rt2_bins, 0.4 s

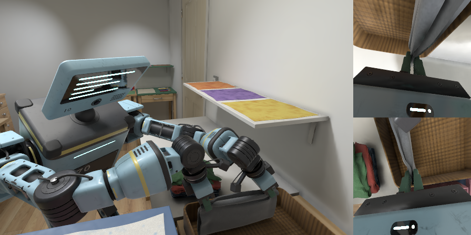R 609 94 143, 16 26 -95, 78 -62 -4, 9. L 747 272 142, 34 47 -82, -78 63 4, 9. Base. Camera 844 -350 598, -58 74 -33, 79 61 -1

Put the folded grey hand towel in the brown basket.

0 137 121 121 127 131 128 243 137 121 121 130 130 129 242 128 128 128
